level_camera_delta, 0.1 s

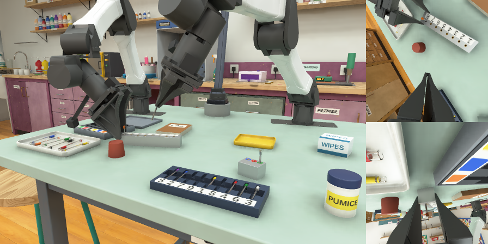R -162 181 645, 69 72 -13, 18 1 98, 30. L -49 83 544, -50 87 0, 86 49 15, 3. Camera 205, 0 23 97, 100 1 0

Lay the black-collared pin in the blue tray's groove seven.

R500500500500500500490 L522509476477513493497
